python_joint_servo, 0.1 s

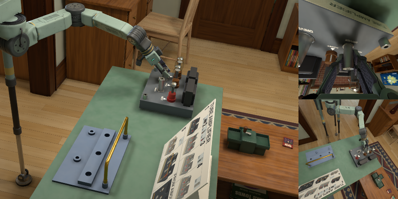R joints -71 96 88 95 116 65 126, 865 269 95, 60 25 -76, -38 92 1, 24. Torso joints 618. Base. Camera 1063 -1277 960, -14 82 -55, 97 24 11
arm.servo_j([-1.235, 1.667, 1.542, 1.667, 2.029, 1.139, 2.199])
arm.gripper.move(0.024)
torso.move(0.618)
base.move(0.000, 0.000, 0.000)

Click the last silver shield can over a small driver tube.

arm.servo_j([-1.228, 1.671, 1.543, 1.659, 2.024, 1.146, 2.203])
arm.gripper.move(0.045)
